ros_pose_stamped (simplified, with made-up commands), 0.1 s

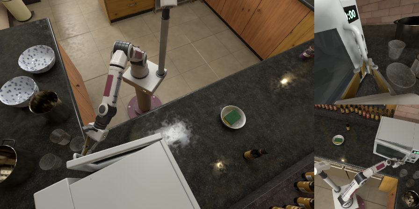R 797 188 1154, 88 0 -47, 0 -100 0, 13. Camera 715 559 2050, -38 -20 -90, -51 86 3
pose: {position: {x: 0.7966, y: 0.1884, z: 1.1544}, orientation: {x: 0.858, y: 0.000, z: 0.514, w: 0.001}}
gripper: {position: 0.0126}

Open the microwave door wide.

pose: {position: {x: 0.7526, y: 0.1544, z: 1.1544}, orientation: {x: 0.861, y: -0.035, z: 0.507, w: 0.019}}
gripper: {position: 0.0000}
